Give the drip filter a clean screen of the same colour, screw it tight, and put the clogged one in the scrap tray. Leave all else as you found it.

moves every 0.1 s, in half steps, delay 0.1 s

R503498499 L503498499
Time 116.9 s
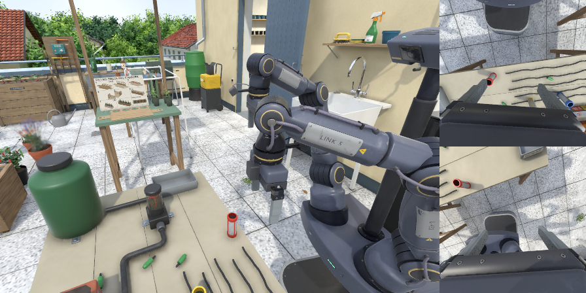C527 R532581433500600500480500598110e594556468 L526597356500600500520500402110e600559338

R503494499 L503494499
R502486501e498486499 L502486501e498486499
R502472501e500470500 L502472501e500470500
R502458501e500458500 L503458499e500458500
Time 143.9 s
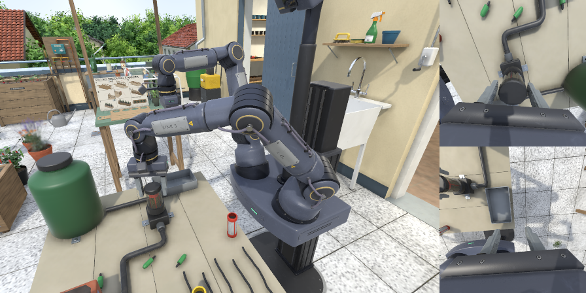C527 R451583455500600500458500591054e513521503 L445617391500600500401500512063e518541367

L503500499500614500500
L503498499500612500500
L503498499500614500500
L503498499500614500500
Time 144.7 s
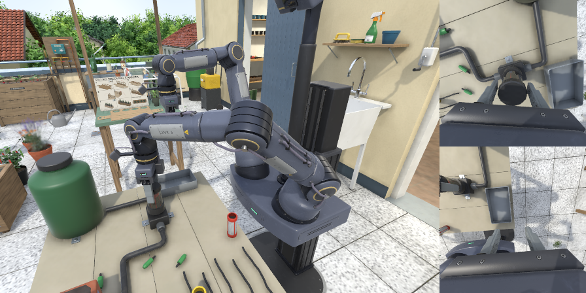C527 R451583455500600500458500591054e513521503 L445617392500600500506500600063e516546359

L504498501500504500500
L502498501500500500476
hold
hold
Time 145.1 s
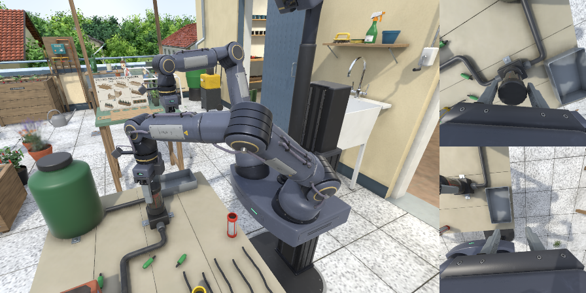C527 R451583455500600500458500591054e513521503 L445617392500600500511500599063e516546359

hold
hold
hold
hold
L502498501499480502500
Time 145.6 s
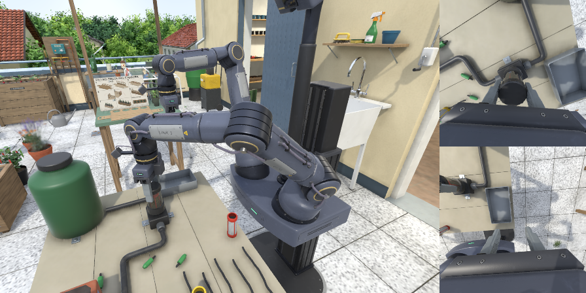C527 R451583455500600500458500591054e513521503 L445617392500600500511500599051e516546359

L502498501499450502500
L502498501499420502500
L502498501499398502500
L502498501499390502500
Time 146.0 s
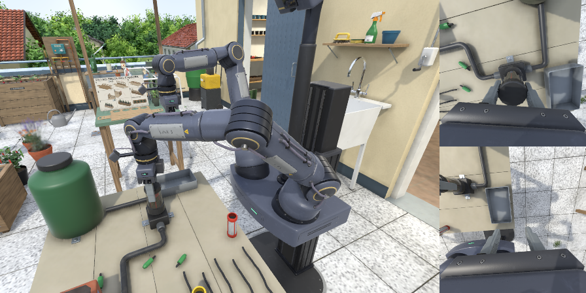C527 R451583455500600500458500591054e513521503 L445617392500600500470500595051e516544362

L502498501499386502500
L502496501499384502500
L502496501500384500500
L502496501500384500500
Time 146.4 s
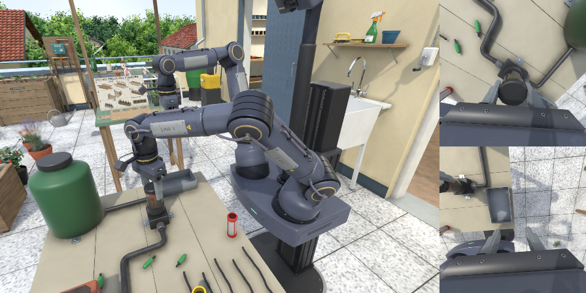C527 R451583455500600500458500591054e513521503 L445617392500600500409500542051e518541367

L502496501500386500500
L502496501500388500500
L502496501500386500500
L502496501500384500500
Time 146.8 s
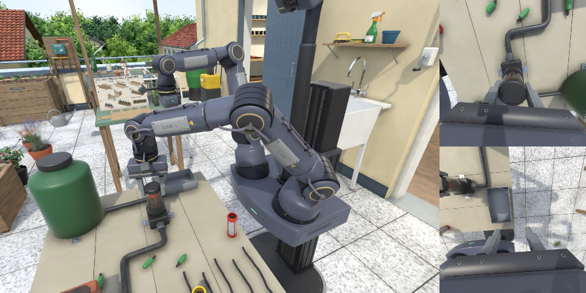C527 R451583455500600500458500591054e513521503 L445617392500600500407500462051e519538372

L502496501500382500500
L502496501500384500500
L502496501500386500500
L502496501500386500500
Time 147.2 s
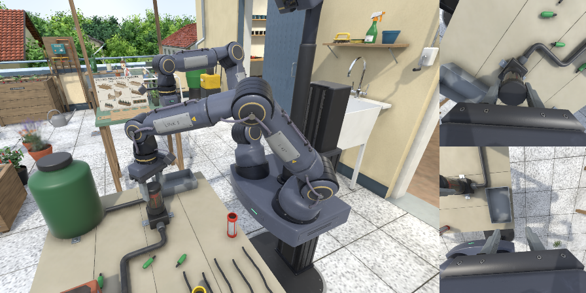C527 R451583455500600500458500591054e513521503 L445617392500600500467500406051e520536378

L502496501500386500500
L502494501500384500500
L502494501500386500500
L502494501500384500500
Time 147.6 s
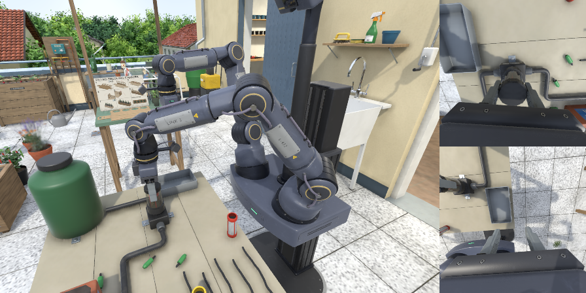C527 R451583455500600500458500591054e513521503 L445617392500600500547500412051e520535384

L502494501500384500500
L502494501500384500500
L502494501500384500500
L502494501500386500500
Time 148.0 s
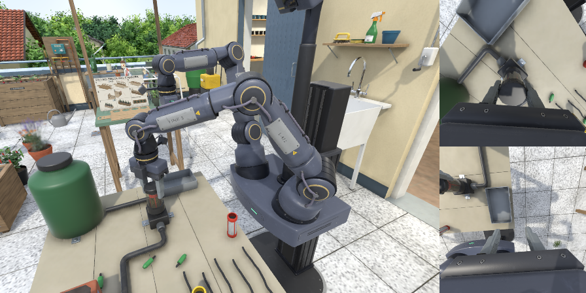C527 R451583455500600500458500591054e513521503 L445616392500600500597500476051e520534390

L503494499500384500500
L503494499500384500500
L503494499500386500500
L502494501500386500500
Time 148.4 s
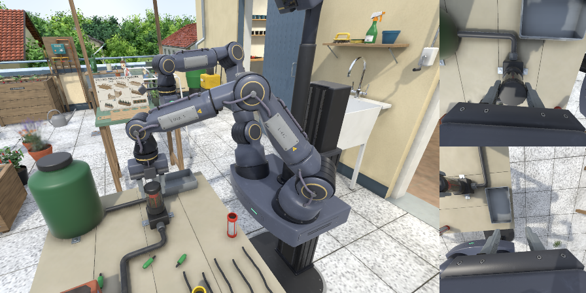C527 R451583455500600500458500591054e513521503 L445616392500600500583500555051e520535397

L504494501500384500500
L504494501500392500500
L504494501500402500500e496510537
L503496499500432500500
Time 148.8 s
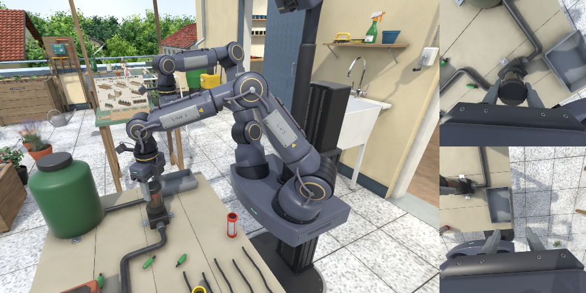C527 R451583455500600500458500591054e513521503 L445616392500600500518500598051e520536405

L503500499500470500500
hold
hold
hold
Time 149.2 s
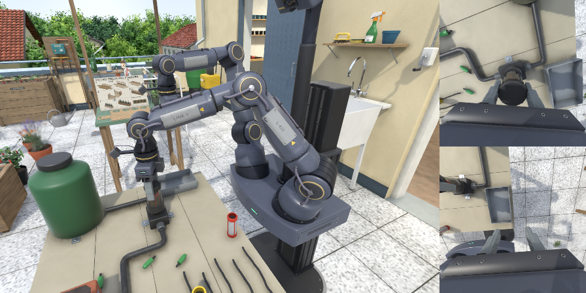C527 R451583455500600500458500591054e513520503 L445616392500600500496500600051e520537406

hold
L503478499
L503454499
L503426499
R504500495 L503410497
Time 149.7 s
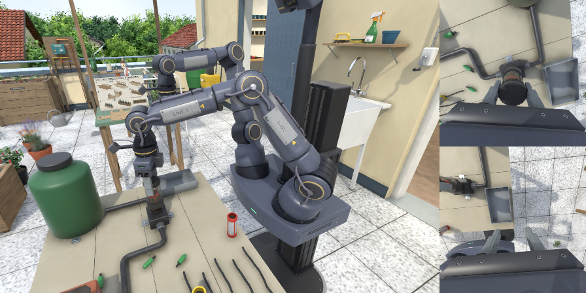C527 R451583455500600500458500591054e513520503 L445607392500600500497500600051e522535405

R503506477 L507402492
R499512454 L514406480
R495520427 L529434449e520482478
R494528407 L544468423e528478473
